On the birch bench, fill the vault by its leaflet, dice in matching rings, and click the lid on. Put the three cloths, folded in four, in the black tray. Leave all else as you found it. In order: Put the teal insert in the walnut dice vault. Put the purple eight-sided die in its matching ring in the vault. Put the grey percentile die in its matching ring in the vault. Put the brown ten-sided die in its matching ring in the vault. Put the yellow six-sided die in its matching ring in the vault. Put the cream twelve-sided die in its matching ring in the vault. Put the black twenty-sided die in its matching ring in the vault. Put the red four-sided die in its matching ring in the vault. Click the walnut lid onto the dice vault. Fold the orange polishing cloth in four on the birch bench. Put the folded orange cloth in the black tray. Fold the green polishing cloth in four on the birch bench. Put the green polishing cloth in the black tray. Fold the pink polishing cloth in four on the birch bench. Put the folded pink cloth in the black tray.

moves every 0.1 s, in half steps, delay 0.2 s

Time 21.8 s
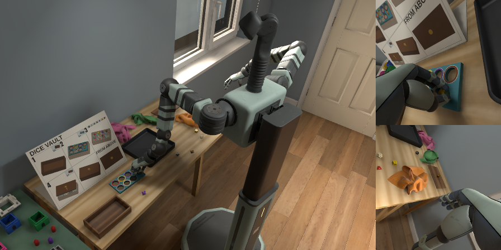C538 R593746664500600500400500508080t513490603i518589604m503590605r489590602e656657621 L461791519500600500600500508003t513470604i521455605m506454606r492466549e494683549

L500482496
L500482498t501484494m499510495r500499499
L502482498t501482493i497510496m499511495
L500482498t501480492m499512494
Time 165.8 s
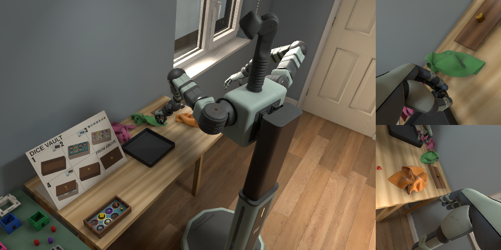C538 R593746664500600500400500508080t513490603i518589604m503590605r489590602e656657621 L482778605500600500580500441013t512476604i520453605m505448606r492464548e501671553

L476500405500478500500
L476500405500478500500
L476500405498478500500
L474500405500478500500
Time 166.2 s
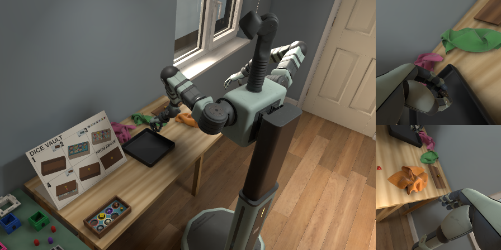C538 R593746664500600500400500508080t513490603i518589604m503590605r489590602e656657621 L477777586500600501589500454013t512476604i520453605m505448606r492464548e494667547

L474500405500478500500
L476500405500478500500
L476500405500478500500
L476500405500476500500
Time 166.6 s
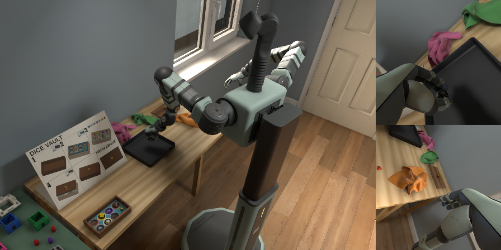C538 R593746664500600500400500508080t513490603i518589604m503590605r489590602e656657621 L472778567500600500595500469013t512476604i520453605m505448606r492464548e487665541

L474500405498476500500
L476500405500478500500
L476500405500478500500
L476500405500478500500
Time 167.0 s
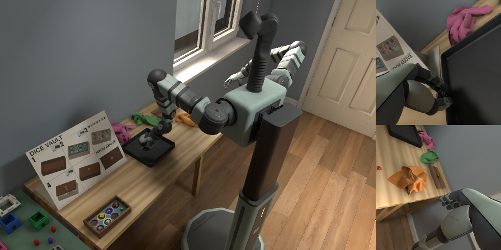C538 R593746664500600500400500508080t513490603i518589604m503590605r489590602e656657621 L466778547500600500599500486013t512476604i520453605m505448606r492464548e481664534

L474500407500478500500
L476500405500478500500e467500435
L476500405500478500500e469496431
L476502405500478500500
